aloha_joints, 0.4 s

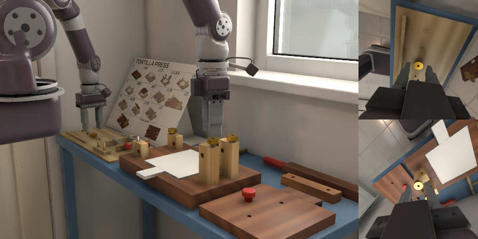R joints 4 25 30 92 0 33 -160, 456 -215 173, 0 -1 -100, 40 92 0, 36. L joints 30 50 31 69 -1 29 62, 446 415 48, -1 0 -100, 100 3 -1, 42. Torso joints 758. Base. Camera -123 -876 409, 58 78 -24, 80 -59 -1
[0.529, 0.877, 0.548, 1.207, -0.009, 0.511, 1.077, 0.45, 0.065, 0.440, 0.531, 1.598, -0.008, 0.568, -2.790, 0.39, 0.758, 0.000, 0.000, 0.000]

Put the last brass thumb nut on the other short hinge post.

[0.526, 0.948, 0.548, 1.160, -0.010, 0.486, 1.080, 0.45, 0.066, 0.439, 0.532, 1.599, -0.008, 0.568, -2.791, 0.39, 0.758, 0.000, 0.000, 0.000]
